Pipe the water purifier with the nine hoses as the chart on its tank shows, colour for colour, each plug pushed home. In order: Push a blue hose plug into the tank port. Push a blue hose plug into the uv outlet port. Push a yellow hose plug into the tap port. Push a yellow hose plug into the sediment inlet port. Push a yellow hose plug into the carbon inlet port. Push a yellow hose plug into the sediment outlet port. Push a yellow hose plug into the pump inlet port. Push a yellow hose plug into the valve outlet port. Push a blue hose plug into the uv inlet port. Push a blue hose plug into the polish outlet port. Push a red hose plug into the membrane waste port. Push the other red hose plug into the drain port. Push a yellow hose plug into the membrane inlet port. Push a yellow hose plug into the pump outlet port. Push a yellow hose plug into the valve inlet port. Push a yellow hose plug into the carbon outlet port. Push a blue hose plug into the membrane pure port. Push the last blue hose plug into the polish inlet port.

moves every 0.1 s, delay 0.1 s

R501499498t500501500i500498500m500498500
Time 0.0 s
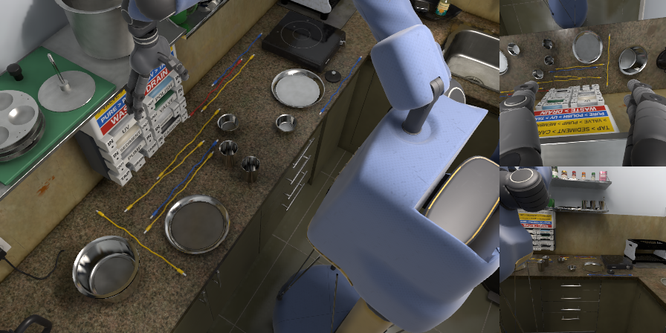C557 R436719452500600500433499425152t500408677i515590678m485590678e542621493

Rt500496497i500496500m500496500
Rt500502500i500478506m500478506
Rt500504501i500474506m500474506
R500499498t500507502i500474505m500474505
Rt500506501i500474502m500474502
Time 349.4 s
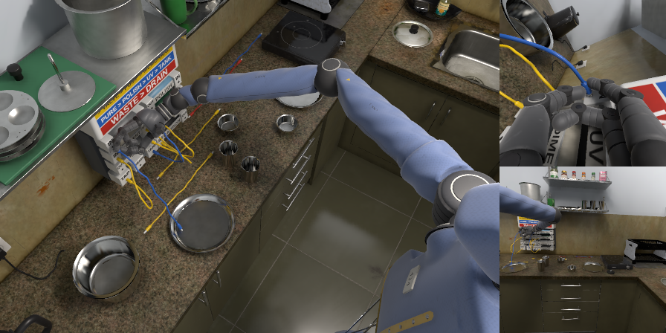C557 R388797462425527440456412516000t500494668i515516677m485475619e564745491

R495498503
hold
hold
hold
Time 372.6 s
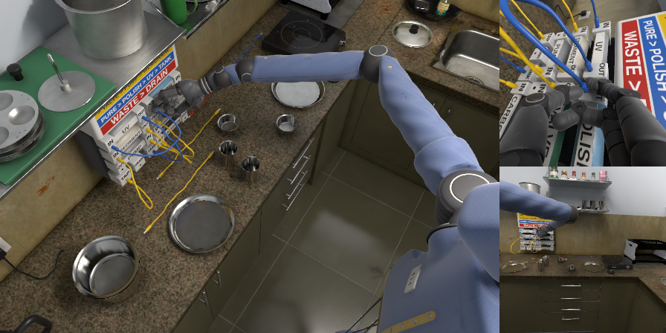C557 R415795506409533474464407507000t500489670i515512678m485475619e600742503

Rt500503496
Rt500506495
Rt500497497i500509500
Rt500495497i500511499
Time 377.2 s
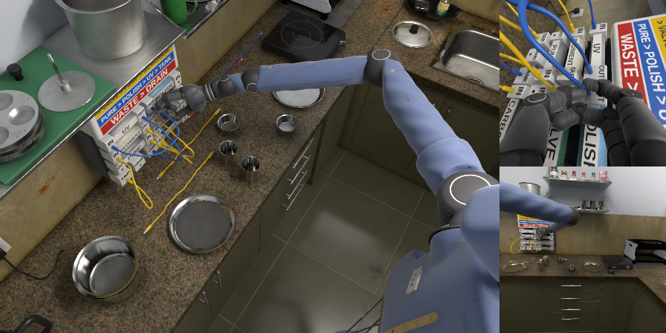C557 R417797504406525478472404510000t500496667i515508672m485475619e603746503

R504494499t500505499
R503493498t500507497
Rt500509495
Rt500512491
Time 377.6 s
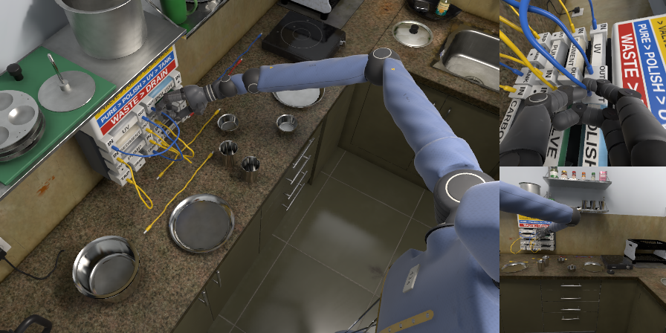C557 R417796503406525479472404510000t500496667i515507673m485475619e605745504

Rt500513491
R501496499t500503494i500510505
Rt500497497i500519505
Rt500493498
Rt500495502i500518504
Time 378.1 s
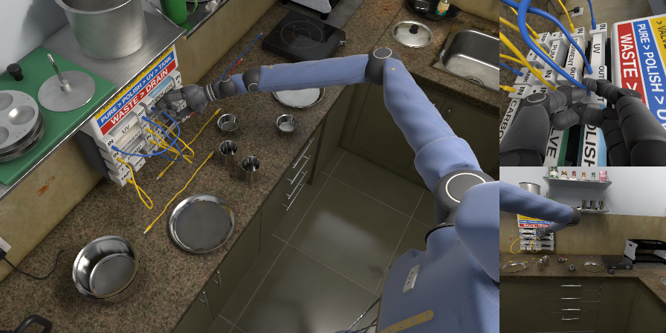C557 R417796503406525479472404510000t500492665i515516676m485475619e606745504

Rt500498503
hold
Rt500501502
hold
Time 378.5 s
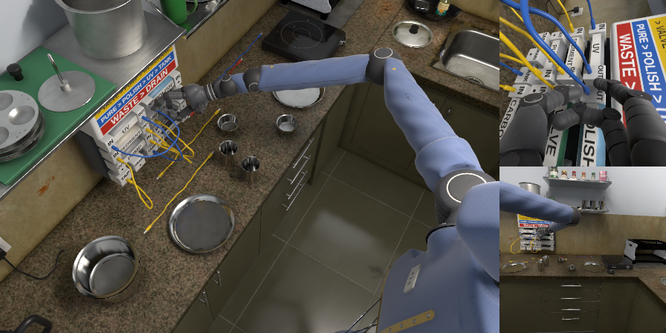C557 R418796504406525479472404510000t500490669i515528678m485475619e606745504

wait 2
R506497501
R512496503
R521491504
R530487505
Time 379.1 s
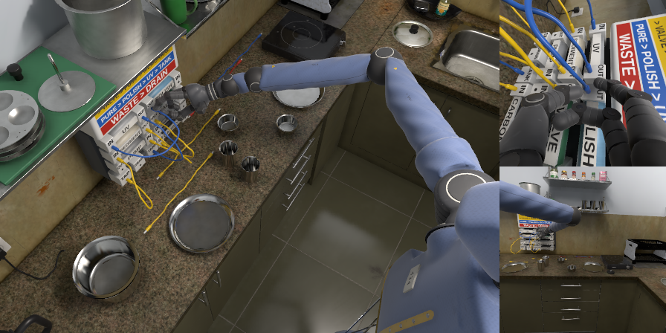C557 R421795505406525479472404510000t500490669i515528678m485475619e610744505

R542489506
R551493507e541486504
R555496509501499500500
R554499511503499498500
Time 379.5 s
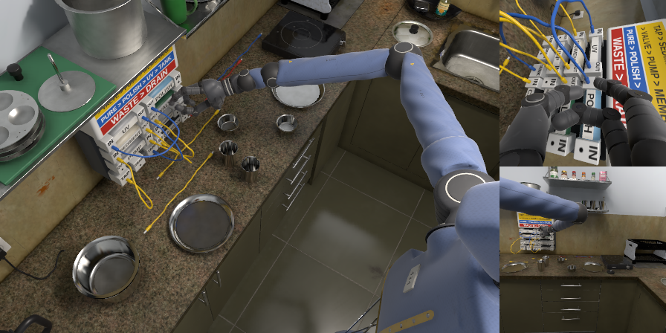C557 R439792508405525479472404510000t500490669i515528678m485475619e628738506

R551509515508498496500
R547518517513497494500
R545524518515496493500
R545525519516496492500
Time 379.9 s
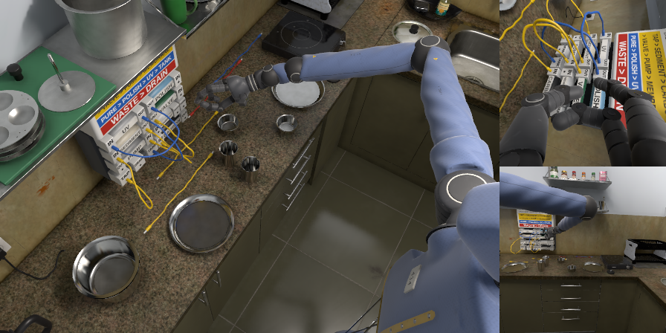C557 R460798515408534481466406496000t500490669i515528678m485475619e644733505

R545526519516495492500
R544526518516495492500
R543527518515495491500
R543527518515494491500
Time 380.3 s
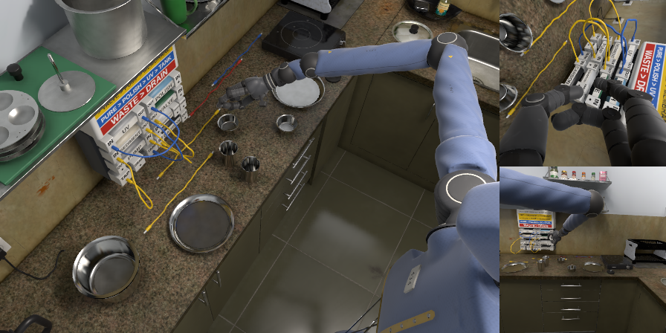C557 R478810523413548485457414473000t500490669i515528678m485475619e654729504

R542527519515494491500
R542528518515494491500
R542527518515493490500
R540526518514493490500
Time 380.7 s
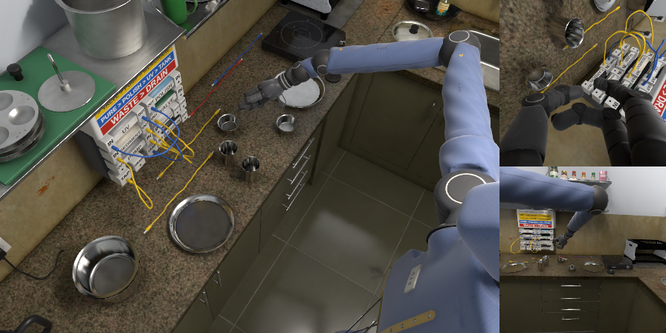C557 R496823532422561489450428451000t500490669i515528678m485475619e661727502

R536524517513493491500
R532521514511494492500
R526516511509495494500
R520512508507496495500
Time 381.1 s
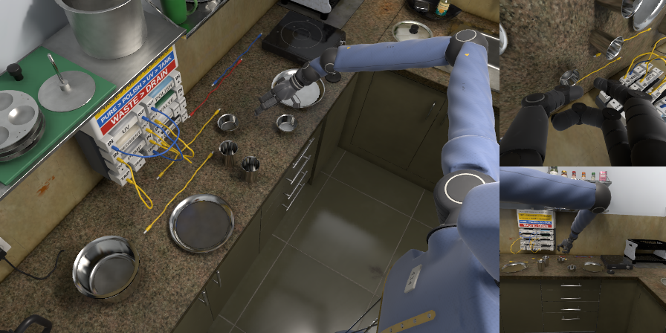C557 R511833539430571494448444435000t500490669i515528678m485475619e664725501

R514508505505497496500
R509504503503498497500
R505501501
hold
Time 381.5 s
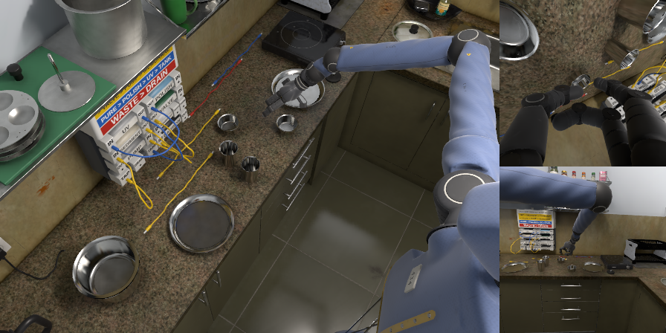C557 R516837542434575496449451430000t500490669i515528678m485475619e664725501

hold
R501498498
hold
B502498500
B505494500
B509489500
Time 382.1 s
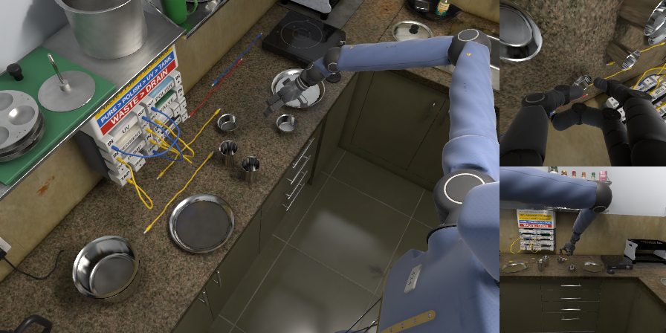C557 R517837542434575496448451430000t500490669i515528678m485475619e664725502

B513484500
B517479500
R500499500 B520475499
B522471499
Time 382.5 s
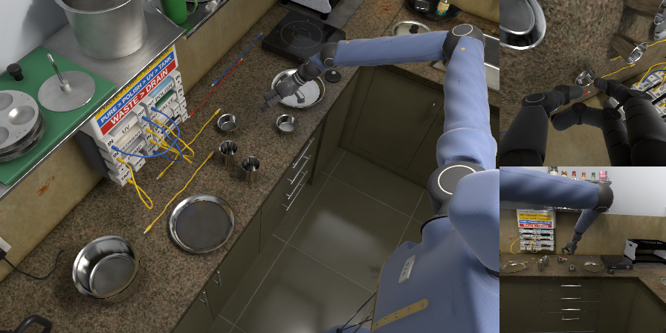C557 R513838551434575496448451430000t500490669i515528678m485475619e660725512

B525468499
B527466500
B530463500
B531461500
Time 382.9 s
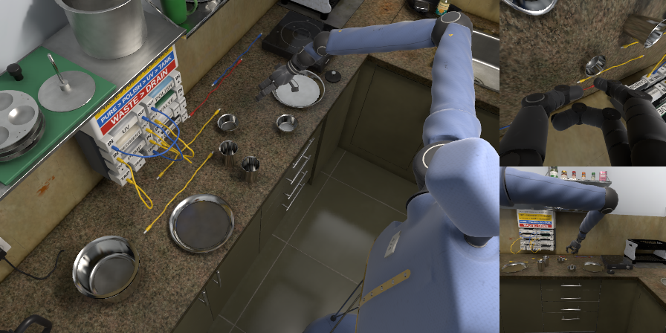C557 R508837568434575496448451430000t500490669i515528678m485475619e654725529

B532460499
B532459499
B532460499
B532460500
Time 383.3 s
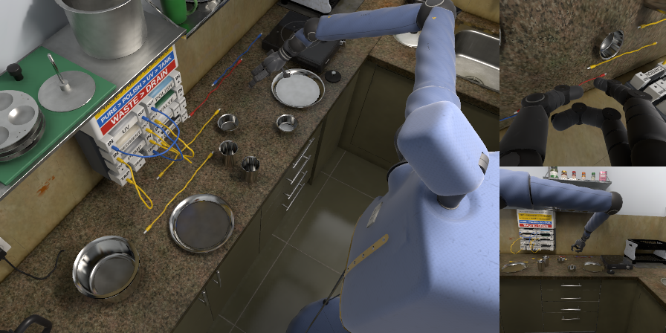C557 R500838588434575496448451430000t500490669i515528678m485475619e647725549

B530462500
B529463499
B527466499
B525469500
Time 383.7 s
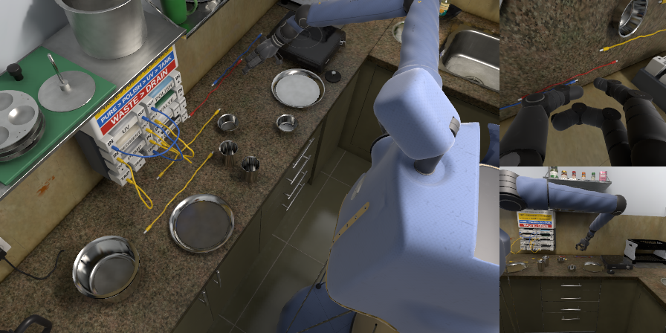C557 R494838607434575496448451430000t500490669i515528678m485475619e641725568

B522473500
B519476499
B516480499
B512485500
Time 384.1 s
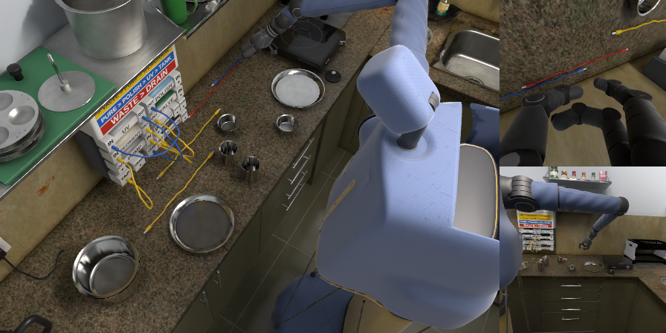C557 R489838620434575496448451430000t500490669i515528678m485475619e636725580

B508490500
B504495500
hold
hold
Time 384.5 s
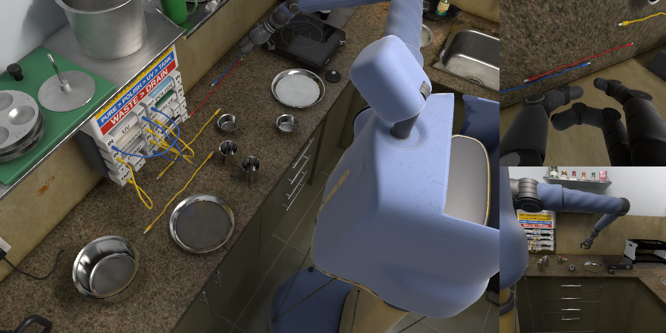C557 R487838625434575496448451430000t500490669i515528678m485475619e635725583

hold
hold
hold
R501500503501499499500
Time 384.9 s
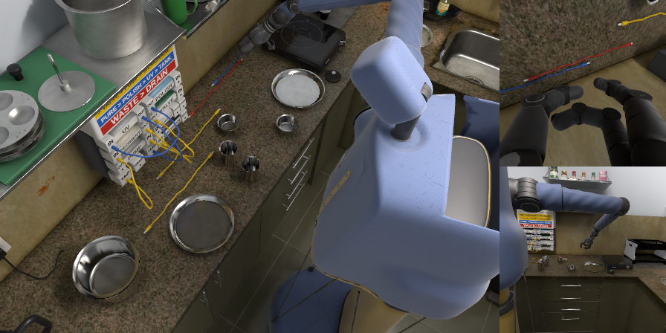C557 R487837625434575496448451430000t500490669i515528678m485475619e635725583

R502500507503498498500
R504502514505497496500
R505505521507495494500
R505509530510492492500
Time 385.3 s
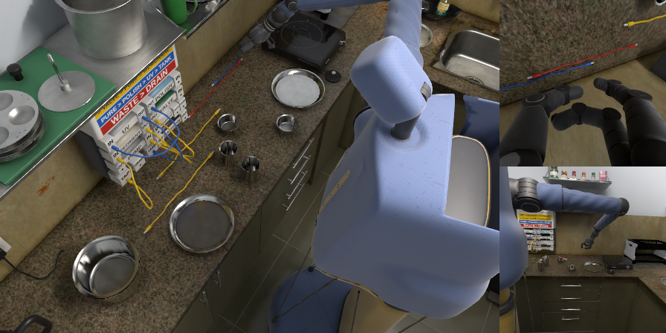C557 R489839630437578498449457426000t500490669i515528678m485475619e632726584

R506511537512491490500
R507512541513490489500
R508513543513489488500
R508514544513489487500
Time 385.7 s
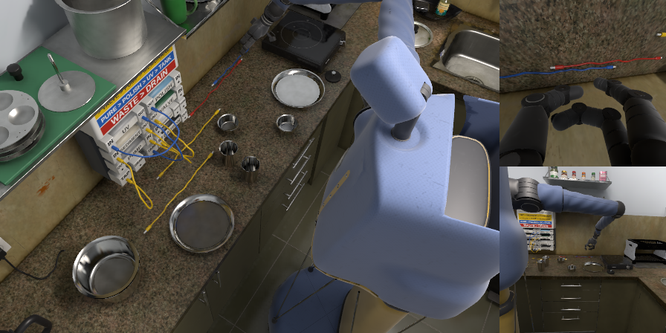C557 R491845646449586503455476414000t500490669i515528678m485475619e621731586

R507515543512489487500
R507515541511489487500
R507516539511490488500e452512504
R507515534510491489500e454511503
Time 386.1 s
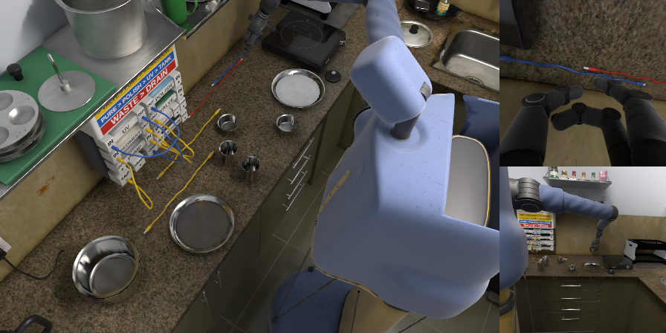C557 R495853665463593510468497405000t500490669i515528678m485475619e604737588

R505513528508492490500
R505513521506494492500
R503512515504496495500
R503509509503498497500
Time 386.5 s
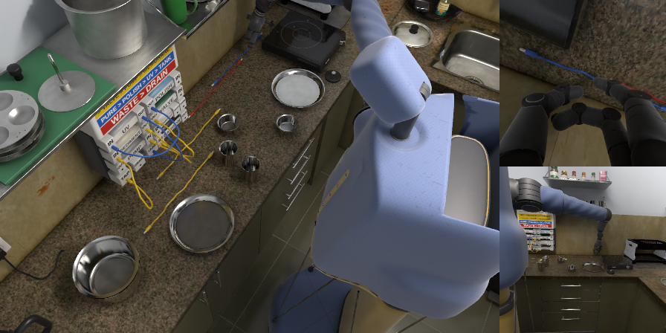C557 R497860676473595515479509403000t500490669i515528678m485475619e592740588

R502506503502499498500
R501502500
hold
hold
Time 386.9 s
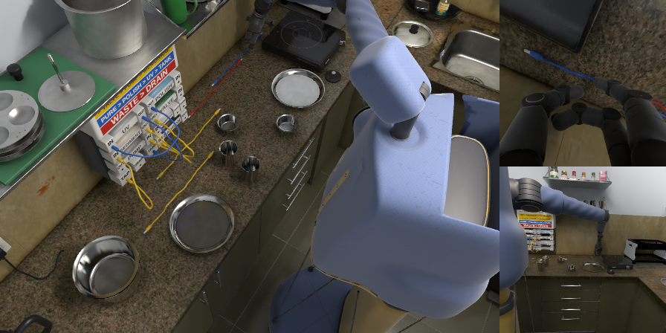C557 R497863678475596516481511402000t500490669i515528678m485475619e590741588

hold
R501502498
R501506498
R501511498
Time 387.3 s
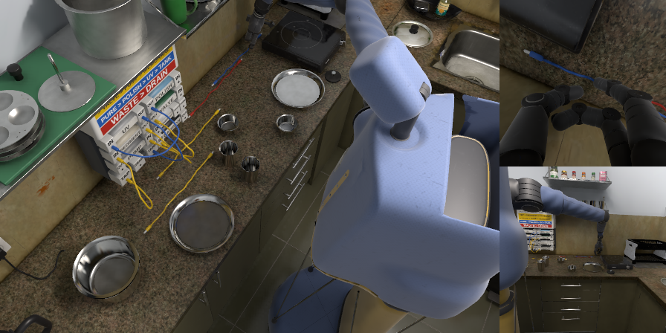C557 R497864678475596516481511402000t500490669i515528678m485475619e589742588

R500514499
R500515498
R501513498
R501507498
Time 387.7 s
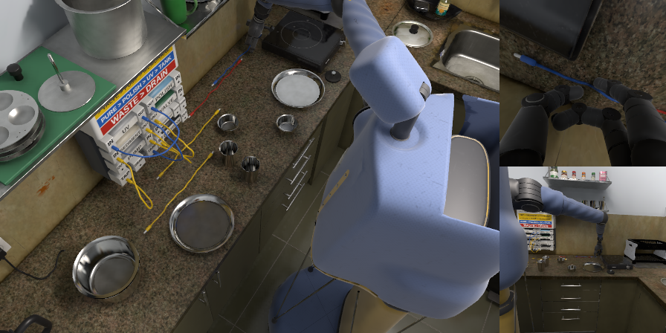C557 R497871678475596516481511402000t500490669i515528678m485475619e587745587

R501503498
Ri500501500
R501501499i500502501
Ri500504501
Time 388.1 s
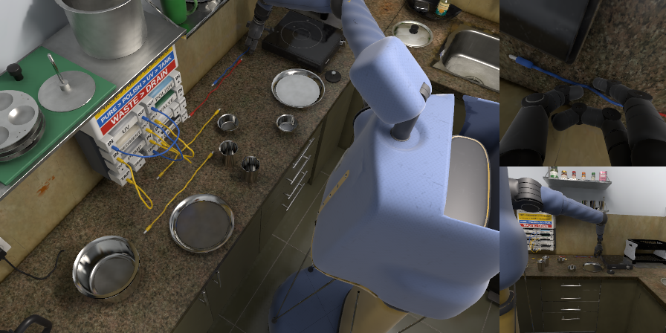C557 R497872678475596516481511402000t500490669i515527677m485475619e586746587

Ri500505502
Ri500506502
R499499500i500507503
R496498502i500508503
R490498506i500508503
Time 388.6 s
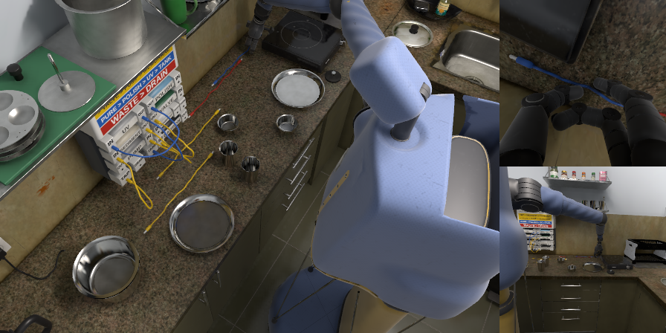C557 R497872679475596515481511402000t500490669i515529678m485475619e585746587

R485499509i500505502
R483500510i500501501
R483500510i500497500
R487500508i500493498
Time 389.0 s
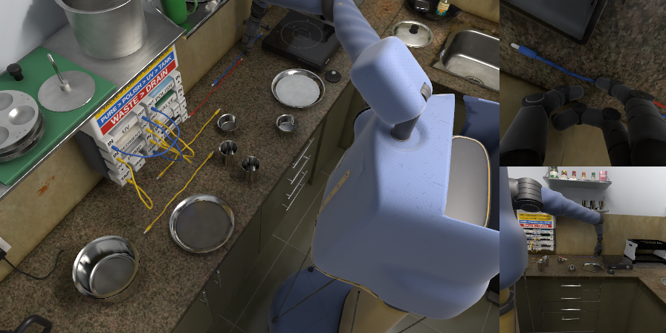C557 R492871683475596515481510402000t500490669i515533679m485475619e572749585

R493498504i500491497
R499492500i500490496
R504484496i500496499
R507475493i500503501
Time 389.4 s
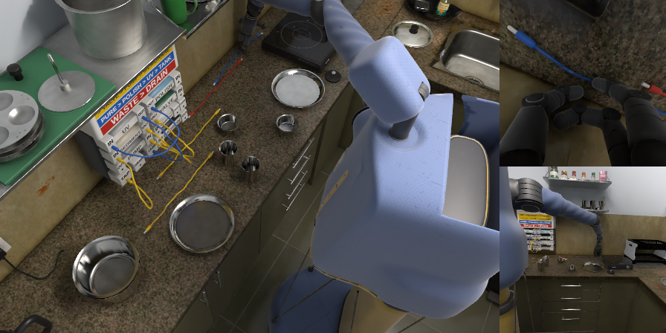C557 R489870685475596516481511402000t500490669i515522676m485475619e571748585

R508471492i500506502
R506476493
R504485496
R502493497
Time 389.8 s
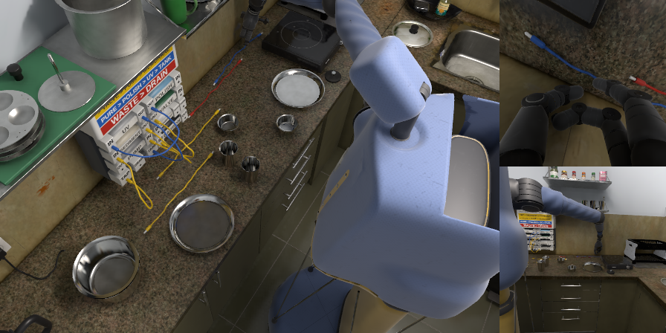C557 R491861683475595516481512403000t500490669i515527678m485475619e580743587

R501497498
hold
R501497498
hold
